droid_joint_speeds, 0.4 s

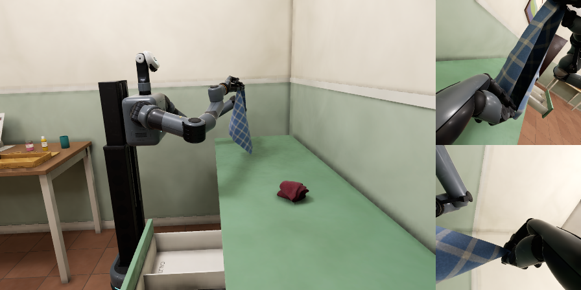R joints 65 48 -55 117 -13 -24 35, 563 110 1223, 90 40 -17, -24 78 57, 0, tips 16 41 125, 24 52 125, 6 46 124, -14 43 56. L joints 30 38 3 92 112 -98 16, 518 175 998, -65 -64 -41, -71 71 0, 0, tips 17 -43 123, 24 -52 125, 6 -45 123, -14 -43 56. Torso joints 589. Base. Camera 439 -1533 1338, -1 97 -26, 100 0 -4

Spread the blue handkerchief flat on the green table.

[0.00, 0.00, 0.00, 0.00, 0.00, 0.00, 0.00, 1.00, 0.000, 0.000, 0.000, 0.000, 0.000, 0.000, 0.000, 0.000, 0.000, 0.000, 0.000, 0.000, -0.12, 0.02, 0.06, 0.16, -0.05, 0.14, 0.10, 0.75, -0.006, 0.097, 0.024, 0.006, -0.081, 0.017, 0.000, -0.078, 0.015, 0.000, 0.003, 0.017, 0.000, 0.000, 0.000, 0.000]
